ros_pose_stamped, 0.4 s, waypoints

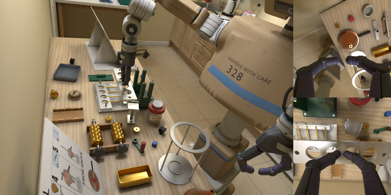R 381 -361 201, 0 0 -100, 34 94 0, 4, tips 0 -10 145, 0 10 146. L 379 199 282, 0 1 -100, 76 -65 0, 13, tips 0 15 130, 0 -15 130. Base. Camera 815 215 671, -57 -56 -59, -78 60 18
right_pose: {position: {x: 0.3813, y: -0.3614, z: 0.2007}, orientation: {x: 0.172, y: 0.985, z: -0.002, w: 0.000}}
right_gripper: {position: 0.0036}
right_thumb: {thumb_x: 0.0000, thumb_y: -0.0104, thumb_z: 0.1452}
right_index: {index_x: 0.0000, index_y: 0.0098, index_z: 0.1462}
left_pose: {position: {x: 0.3790, y: 0.1990, z: 0.2824}, orientation: {x: -0.907, y: -0.421, z: -0.003, w: 0.002}}
left_gripper: {position: 0.0133}
left_thumb: {thumb_x: 0.0000, thumb_y: 0.0153, thumb_z: 0.1297}
left_index: {index_x: 0.0000, index_y: -0.0146, index_z: 0.1302}
base: {forward: 0.0000, left: 0.0000, turn_left: 0.000}

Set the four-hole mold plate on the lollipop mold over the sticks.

right_pose: {position: {x: 0.3817, y: -0.3601, z: 0.2016}, orientation: {x: 0.171, y: 0.985, z: 0.001, w: 0.002}}
right_gripper: {position: 0.0000}
right_thumb: {thumb_x: 0.0000, thumb_y: 0.0090, thumb_z: 0.1347}
right_index: {index_x: 0.0000, index_y: -0.0211, index_z: 0.1273}
left_pose: {position: {x: 0.3793, y: 0.1989, z: 0.2811}, orientation: {x: -0.907, y: -0.422, z: -0.002, w: 0.003}}
left_gripper: {position: 0.0130}
left_thumb: {thumb_x: 0.0000, thumb_y: 0.0150, thumb_z: 0.1299}
left_index: {index_x: 0.0000, index_y: -0.0147, index_z: 0.1302}
base: {forward: -0.0034, left: -0.0102, turn_left: -0.022}
